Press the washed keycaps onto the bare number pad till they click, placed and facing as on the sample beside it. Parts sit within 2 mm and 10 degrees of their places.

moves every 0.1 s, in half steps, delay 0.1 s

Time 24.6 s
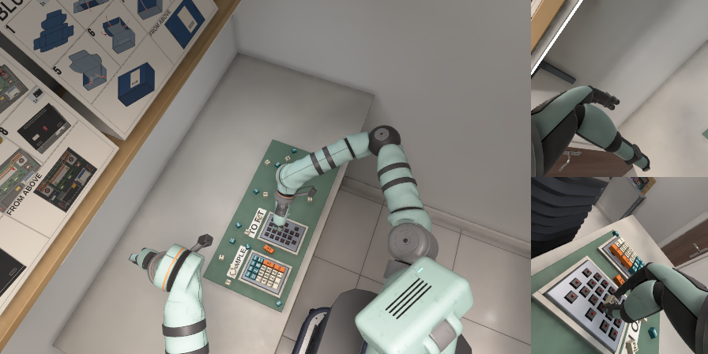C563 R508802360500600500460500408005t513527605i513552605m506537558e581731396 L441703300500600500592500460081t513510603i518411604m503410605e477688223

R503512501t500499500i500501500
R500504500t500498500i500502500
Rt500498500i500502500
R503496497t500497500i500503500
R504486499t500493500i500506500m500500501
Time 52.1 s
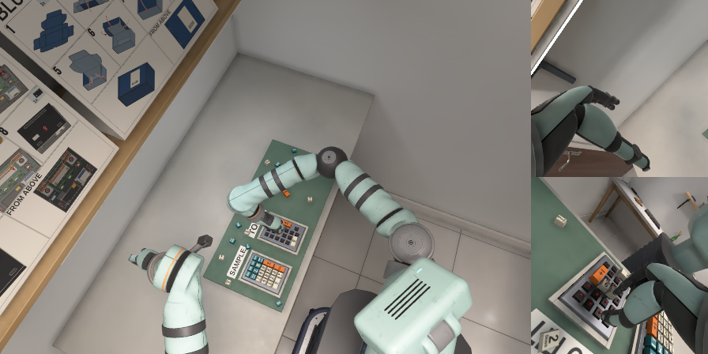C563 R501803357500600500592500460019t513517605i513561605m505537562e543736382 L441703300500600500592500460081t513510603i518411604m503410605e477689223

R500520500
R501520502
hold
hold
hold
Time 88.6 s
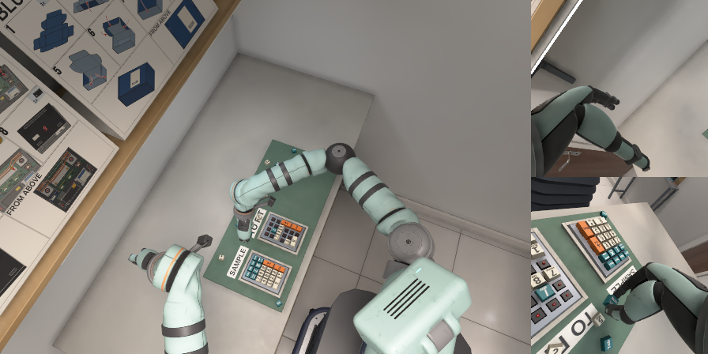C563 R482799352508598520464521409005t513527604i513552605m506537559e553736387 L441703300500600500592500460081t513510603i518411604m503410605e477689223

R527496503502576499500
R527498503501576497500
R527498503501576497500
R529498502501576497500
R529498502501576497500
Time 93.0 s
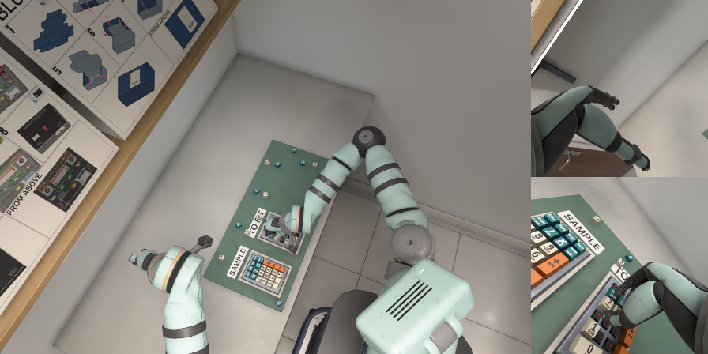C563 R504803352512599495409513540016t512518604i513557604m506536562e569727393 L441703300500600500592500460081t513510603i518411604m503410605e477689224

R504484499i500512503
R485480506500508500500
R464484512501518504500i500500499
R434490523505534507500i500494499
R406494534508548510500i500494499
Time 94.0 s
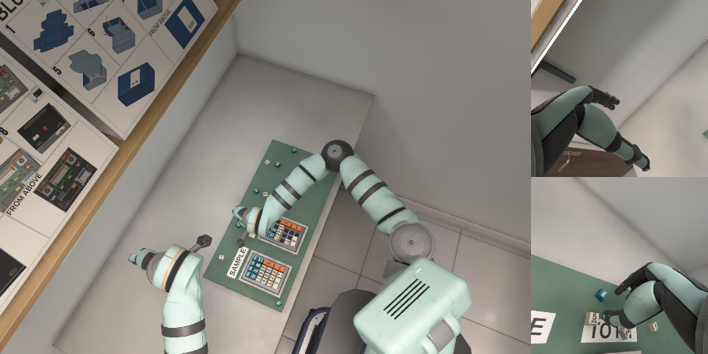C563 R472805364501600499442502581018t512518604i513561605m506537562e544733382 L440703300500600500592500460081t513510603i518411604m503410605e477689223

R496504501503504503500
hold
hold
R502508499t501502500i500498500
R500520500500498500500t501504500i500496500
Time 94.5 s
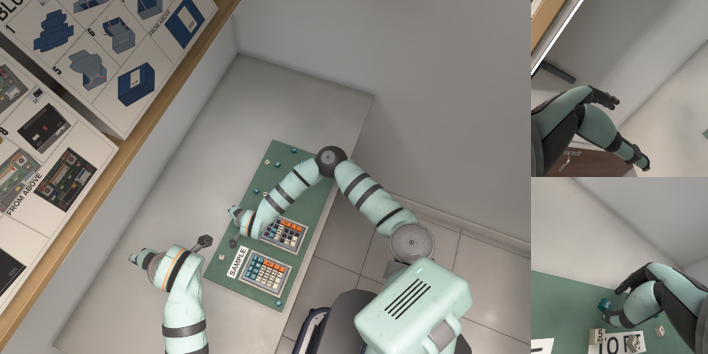C563 R471807365500600500445500583018t512518604i513561605m506537562e543735382 L441703300500600500592500460081t513510603i518411604m503410605e477689223

R500516500t500504500
R502506499t500504500i500496500
Rt500504500i500496500
R503498497t500504500i500496500
Rt500504500i500496500
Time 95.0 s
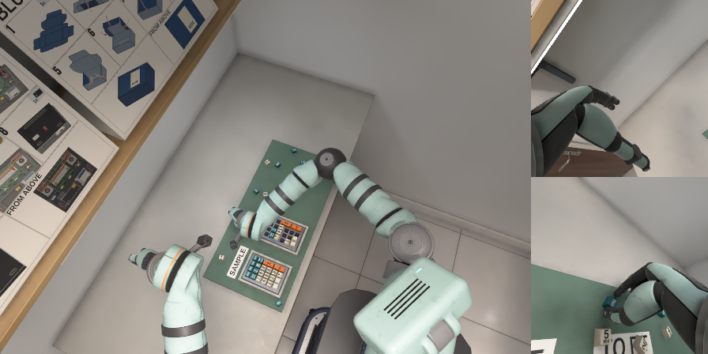C563 R471810365500600500444500583010t513524604i513555605m506537562e543736381 L441703300500600500592500460081t513510603i518411604m503410605e477689223

Rt500504500i500496500
Rt500504500i500496500
R502494499t500501500i500499500
R502482499t500503499i500497499m500500499
R501470497500498500500m500500498
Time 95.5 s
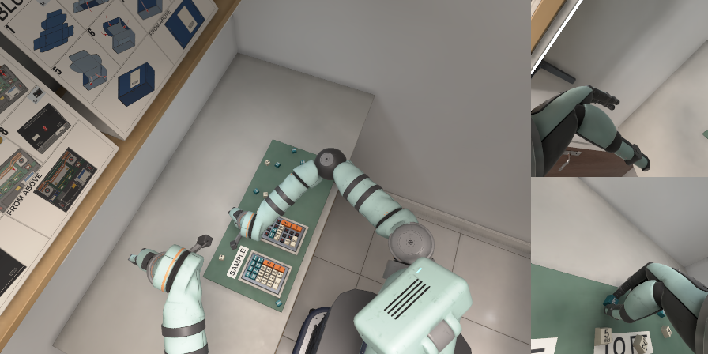C563 R471810365500600500444500583005t513527605i513552606m506537562e543736382 L441703300500600500592500460081t513510603i518411604m503410605e477689223

R506460498500490500500t500505499i501495499m500500497
R511456496500478500500
R519462495500458500500m500500498
R528472494500440500500t500504499
R532484494500432500500e561484530
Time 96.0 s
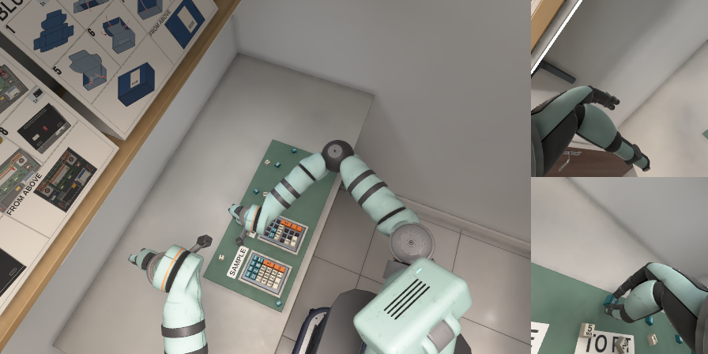C563 R474800364500600500425500567005t513527605i513551606m506537559e553730388 L441703300500600500592500460081t513510603i518411604m503410605e477689223

R534492493500428500500
R533496491499426498500
R531498492499426498500
R531498492498426501500
R533500491497428499500
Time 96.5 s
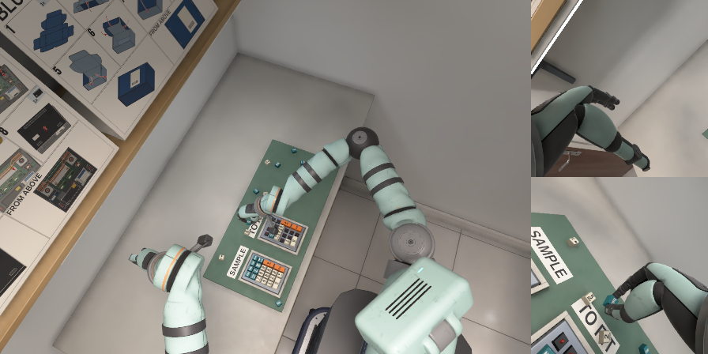C563 R482799362501600501400501503005t513527605i513551606m506537559e568726393 L441703300500600500592500460081t513510603i518411604m503410605e477688223

R533498491497428499500
R531496490498426501500
R531496490500426500500
R531498490498428501500
R531502490498430501500
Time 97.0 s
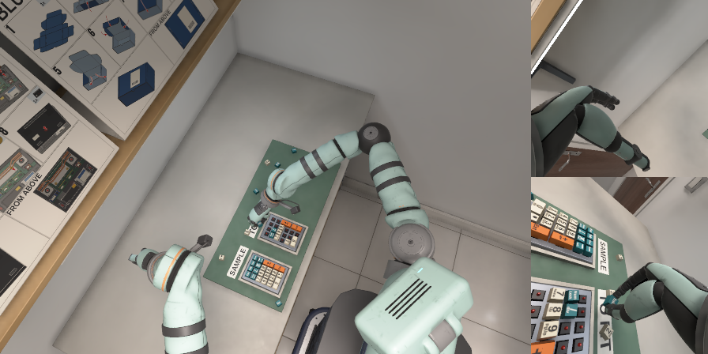C563 R491799361500600501422501438005t513527605i513551606m506537559e573727394 L441703300500600500592500460081t513510603i518411604m503410605e477688223

R529504491498434501500
R522508491499450498500
R513510495500468500500e481512496
R507506497500484500500
hold
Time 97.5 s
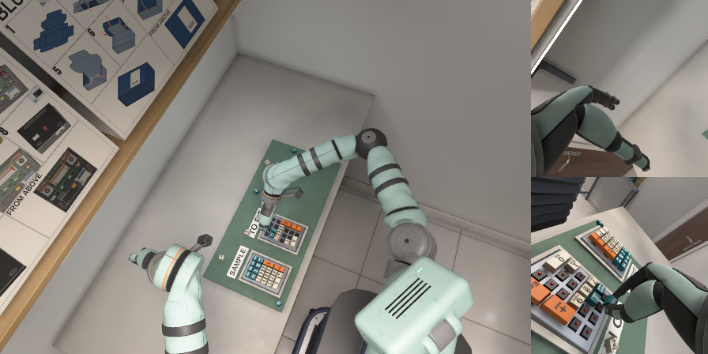C563 R497802359500600500458499409005t513527605i513551606m506537559e571732394 L441703300500600500592500460081t513510603i518411604m503410605e477689223

hold
hold
R502508499499502503500t500502499i500498499
R503518501498504505500t499500500i500499500
R503514501t500499500i500501500
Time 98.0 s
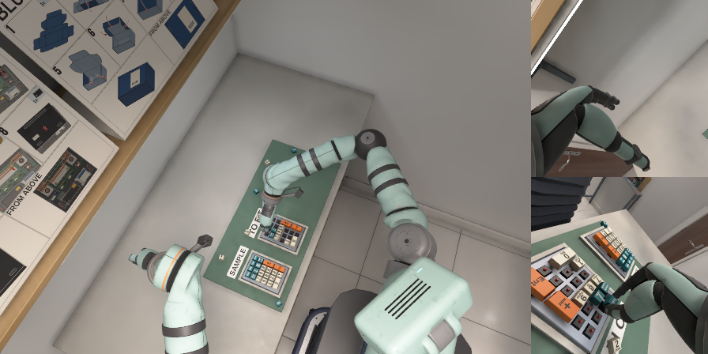C563 R497804360498600498458498409005t513527605i513552606m506537559e572733394 L441703300500600500592500460081t513510603i518411604m503410605e477689223

R502504499t500498500i500502500
R503500497t501498500i500503500
R503496497t500497500i500503500
R502488499502498499500t500493500i500508500m500500501
R501480504m500500502
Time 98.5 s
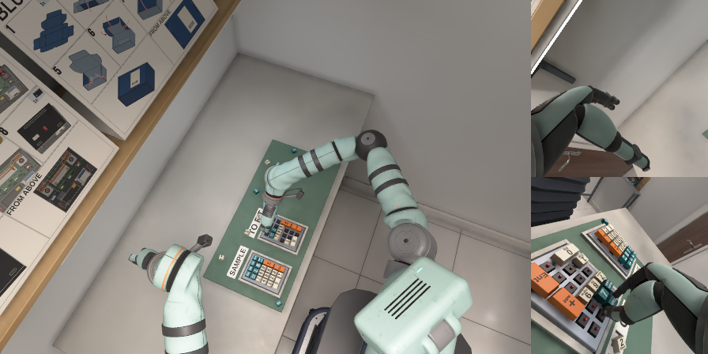C563 R497804360498600499458498409012t513523605i513556606m506537559e572733394 L441703300500600500592500460081t513510603i518411604m503410605e477689223

R505482513501498497500
R508488521503498497500m499500503
R507494519501498497500i499500500
R507496512
R505498507
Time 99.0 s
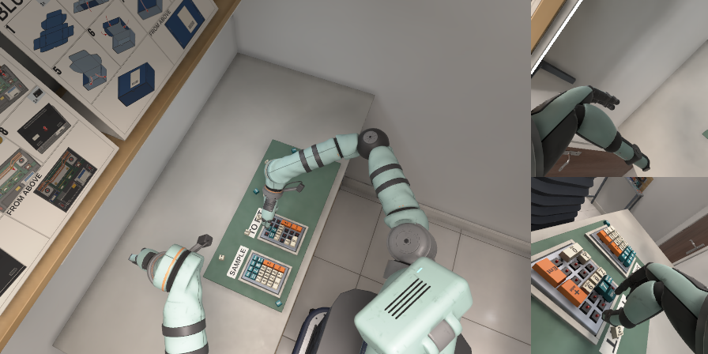C563 R499802365500600500460500409018t512518605i513561606m505536562e573732395 L441703300500600500592500460081t513510603i518411604m503410605e477689223

hold
hold
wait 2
R500504496
R500510496
R501512497
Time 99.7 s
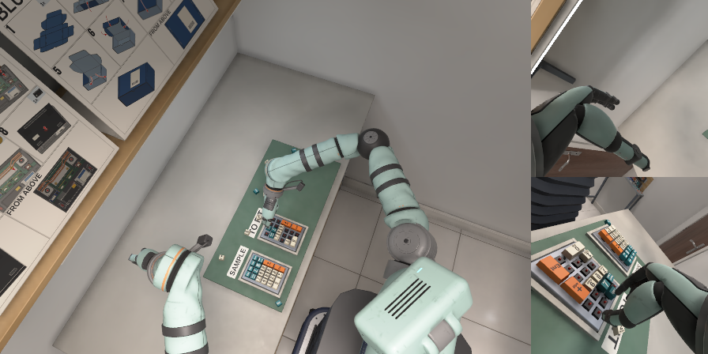C563 R499803365500600500460500409018t512518605i512561605m505536562e573733394 L441703300500600500592500460081t513510603i518411604m503410605e477689223

R501518497
R502520499i501500500
R504520500
hold
R505520502i500503501
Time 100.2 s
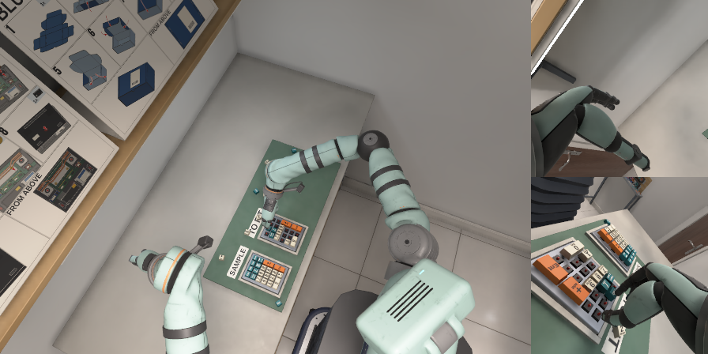C563 R498804364499600498459498409017t512518605i513558604m505536562e573734394 L441703300500600500592500460081t513510603i518411604m503410605e477689223

hold
Ri500504502
R505516502
R505500502i500505502
R503484501
R487476488504498499500
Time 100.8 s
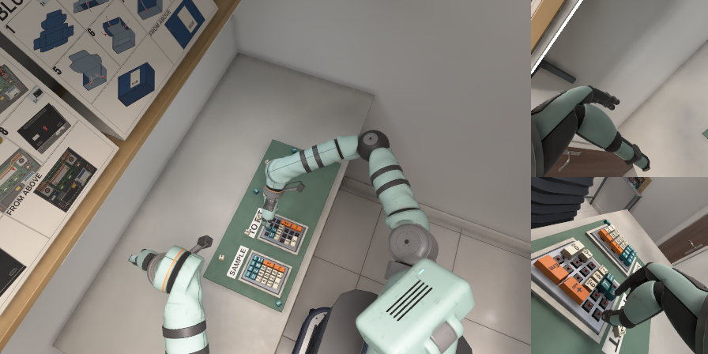C563 R499803365500600499460499409019t512518605i513561606m505537562e573733395 L441703300500600500592500460081t513510603i518411604m503410605e477689224

R468474474502494499500i500499500
R443484452502490499500e428504481
R416494434502488499500i500498500
R400496425500486500500
R396498425501484502500
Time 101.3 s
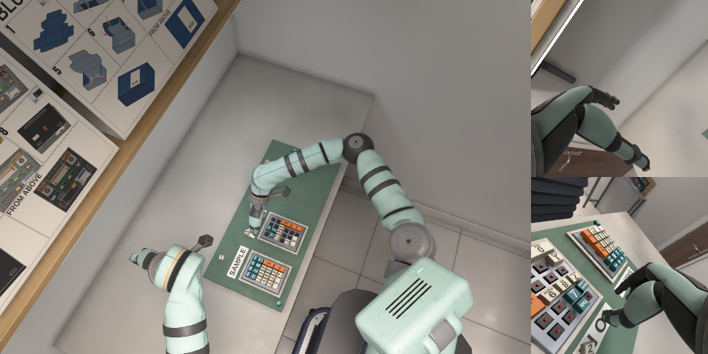C563 R483800354501600500467500405019t512518605i513562606m505537562e553736387 L441703300500600500592500460081t513510603i518411604m503410605e477689223

R400508425501484502500i500499499
R409516430501486502500
R432522447501490502500
R461526466e456540442
R483518483501498504500
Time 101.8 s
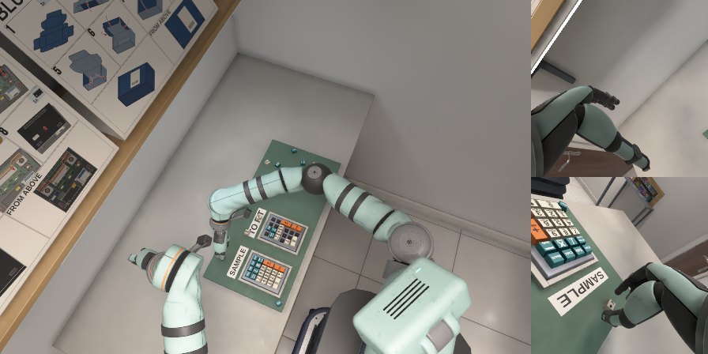C563 R459804336501600500480500402018t512518605i513561605m505537562e530745368 L441703300500600500592500460081t513510603i518411604m503410605e477688223

hold
hold
hold
hold
hold
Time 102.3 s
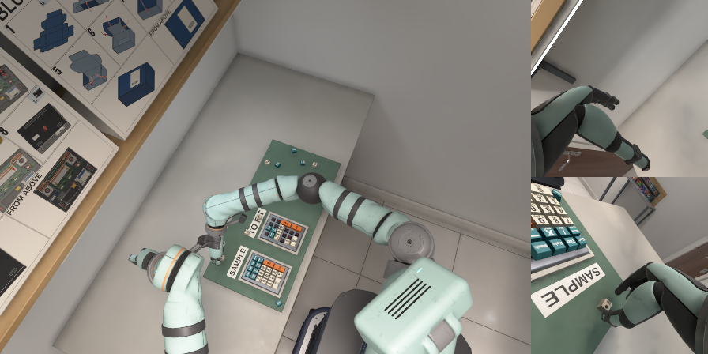C563 R458806335500600500480500402018t512518605i513561605m505537562e530746367 L441703300500600500592500460081t513510603i518411604m503410605e477688223

R502508499t500505500i499496500
R504520499500498500500
R504516499t500505500i500496500
R502508499t500505500i500496500
R502502499500500500500t500504500i500496500
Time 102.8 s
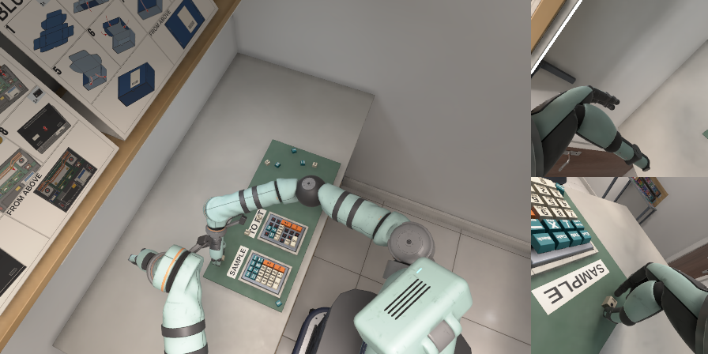C563 R457810336500600500481500402011t513524605i513557605m505537562e529748366 L441703300500600500592500460081t513510603i518411604m503410605e477688223

R504498499t500505500i500496500
Rt500505500i500495500
Rt500505500i501495500
Rt500501500i500499500
R502492499t500503499i500497499m500500499
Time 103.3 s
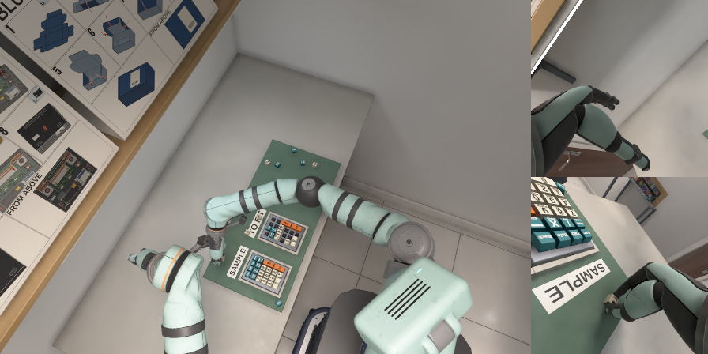C563 R458810336500600500481500402005t513528605i513553606m505537562e529748366 L441703300500600500592500460081t513510603i518411604m503410605e477688223

R502482499m500500498
R506470500500498500500t501506499i501494499m500500497
R522462502500490500500i501495499
R542458509500476500500m500500498e518492525
R576462520500456500500
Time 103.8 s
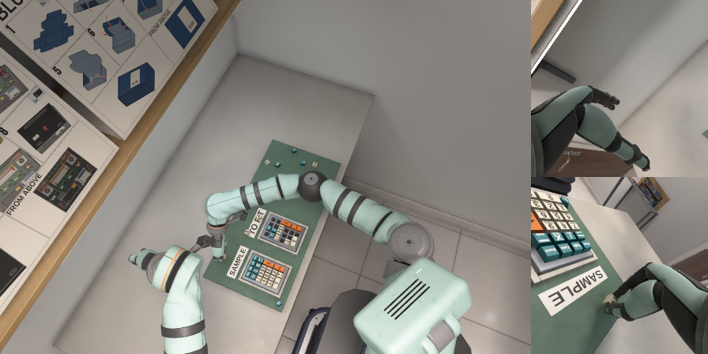C563 R462803337500600500490500400004t513528605i513552606m505537559e532745370 L441703300500600500592500460081t513510603i518411604m503410605e477688223

R606472530500438500500
R621482535499426498500
R627492534499422498500
R629498534499422498500
R629500534500422496500
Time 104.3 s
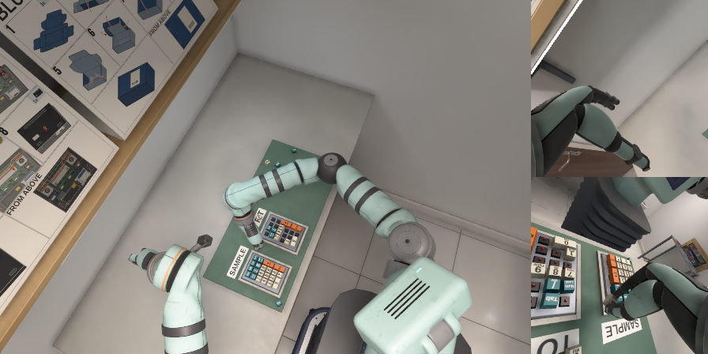C563 R494799346498600500554501416004t513528605i513552606m505537559e548743384 L441703300500600500592500460081t513510603i518411604m503410605e477689223

R624498533500424496500e551478532
R615500531499430498500e549472528
R586508522499448496500
R555516515500466496500
R528512506501484497500
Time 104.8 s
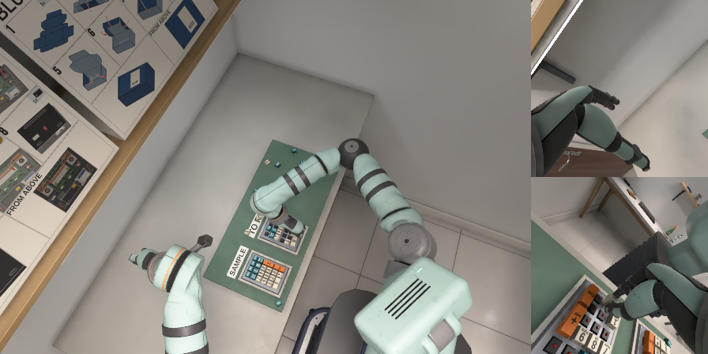C563 R520801354499600500590501457004t513528605i513552606m505537559e561739391 L441703300500600500592500460081t513510603i518411604m503410605e477689223

hold
hold
hold
R499508498496500501500t500504499i500496499
R497518499493500503500t500501500i500499500
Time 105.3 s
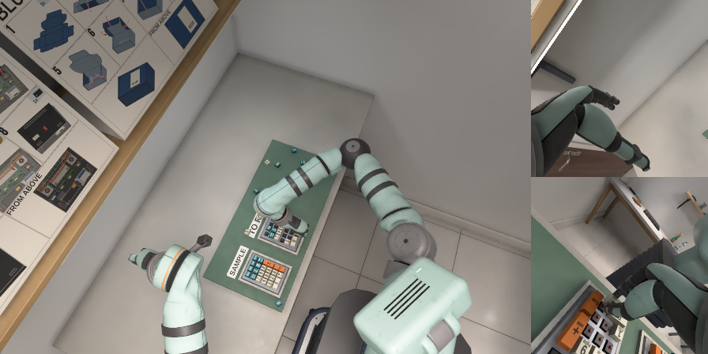C563 R521803354499600499591500459004t513528605i513552606m505537559e561740391 L441703300500600500592500460081t513510603i518411604m503410605e477689223

R500514500t500499500i500501500
R500504500t500499500i500501500
Rt500498500i500502500
R501496497503500503500t500498500i500503500
R502486495507500508500t500493500i500506500m500500501
